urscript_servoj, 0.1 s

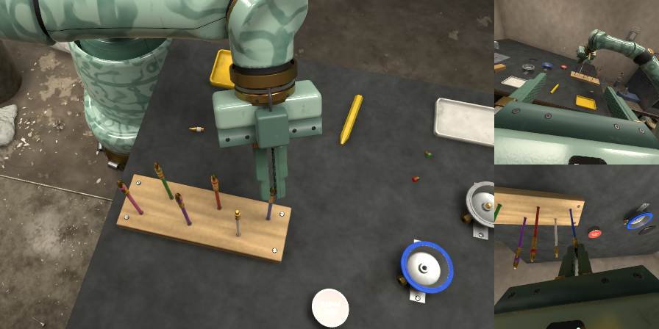R joints 141 9 -110 68 117 -101 116, 732 -102 138, 52 -28 -81, 48 88 0, 7. L joints -48 72 100 141 140 -35 173, 455 259 240, 67 -74 -10, -74 -67 6, 110. Torso joints 105. Camera 860 -239 627, -32 24 -92, 60 80 0
servoj([2.4606, 0.1579, -1.9137, 1.1940, 2.0422, -1.7611, 2.0321]) # right
rq_move(239) # right
servoj([-0.8340, 1.2649, 1.7507, 2.4646, 2.4513, -0.6135, 3.0166]) # left
rq_move(0) # left
set_torso([0.105])

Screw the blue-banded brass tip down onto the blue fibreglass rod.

servoj([2.4380, -0.0635, -2.0291, 0.8439, 2.2736, -1.9878, 2.3372]) # right
rq_move(245) # right
servoj([-0.8340, 1.2654, 1.7543, 2.4662, 2.4500, -0.6139, 3.0208]) # left
